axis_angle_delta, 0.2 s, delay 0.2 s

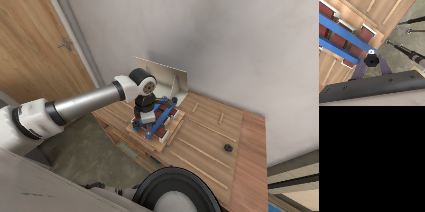R 484 157 190, 1 0 -100, -84 -54 0, 37. Base. Camera 246 26 589, 66 22 -72, 32 -95 0

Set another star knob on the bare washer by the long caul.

position: -0.2 0.6 0.1; rotation: 0.03 0.01 1.00 2.3; gripper: 2.8
base: 0.0 0.0 0.0
